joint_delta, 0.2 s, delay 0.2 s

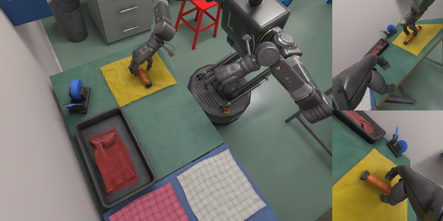R joints 110 19 -86 85 54 -78 69, 671 -27 834, 10 0 -100, 100 0 10, 52, tips 15 14 124, 24 80 126, 7 81 125, -10 40 66, -21 39 59. L joints 112 72 -60 128 84 -81 40, 473 252 949, 14 -4 -99, -95 29 -14, 54, tips 15 -13 124, 24 -82 125, 6 -82 125, -10 -40 66, -22 -39 59. Torso joints 110. Base. Camera 921 548 1644, -27 -37 -89, -87 49 7

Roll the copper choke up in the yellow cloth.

R529619539626584474428504t500497500i500502500m500502500r500500500l500500500 L466363445472389480602502t500502500i500500500m500500500r500500501l501500500 B500500500
